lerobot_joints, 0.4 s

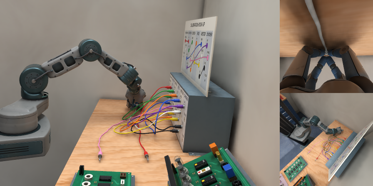R joints -66 72 53 79 -44 16 -83, 689 324 24, 40 63 -66, -35 77 53, 9, tips 0 -18 156, 18 0 156, 0 10 152, -9 0 152. Torso joints 554. Base. Camera 87 -1054 447, 40 89 -23, 92 -39 6
{"j1.pos": -65.9, "j2.pos": 71.6, "j3.pos": 52.9, "j4.pos": 78.5, "j5.pos": -44.3, "j6.pos": 15.8, "j7.pos": -83.2, "grip.pos": 6, "thumb_x.pos": 0.0, "thumb_y.pos": -18.3, "thumb_z.pos": 155.8, "index_x.pos": 18.4, "index_y.pos": 0.0, "index_z.pos": 155.7, "middle_x.pos": 0.0, "middle_y.pos": 9.8, "middle_z.pos": 151.6, "ring_x.pos": -9.5, "ring_y.pos": 0.0, "ring_z.pos": 151.9, "t1.pos": 553.9, "forward.pos": 0.0, "left.pos": 0.0, "turn_left.pos": 0.0}

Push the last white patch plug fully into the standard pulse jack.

{"j1.pos": -65.9, "j2.pos": 71.6, "j3.pos": 53.0, "j4.pos": 78.5, "j5.pos": -44.3, "j6.pos": 15.8, "j7.pos": -83.1, "grip.pos": 0, "thumb_x.pos": 0.0, "thumb_y.pos": -12.9, "thumb_z.pos": 153.3, "index_x.pos": 8.9, "index_y.pos": 0.0, "index_z.pos": 151.2, "middle_x.pos": 0.0, "middle_y.pos": 9.1, "middle_z.pos": 151.4, "ring_x.pos": -8.8, "ring_y.pos": 0.0, "ring_z.pos": 151.7, "t1.pos": 553.9, "forward.pos": 0.0, "left.pos": 0.0, "turn_left.pos": 0.0}
